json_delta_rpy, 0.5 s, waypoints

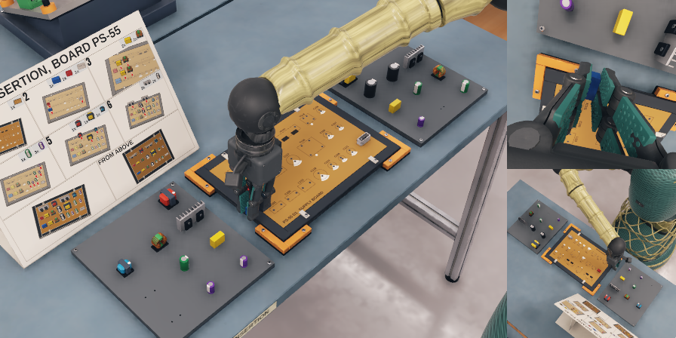R 621 157 77, 1 1 -100, 100 9 1, 12. Camera -68 724 1102, 53 -44 -72, -63 -77 0

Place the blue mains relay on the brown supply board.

{"arm": {"position": {"x": 2.1, "y": -58.7, "z": -21.9}, "rotation": {"roll": -0.6, "pitch": 0.3, "yaw": -0.1}, "grip": 0.00}}
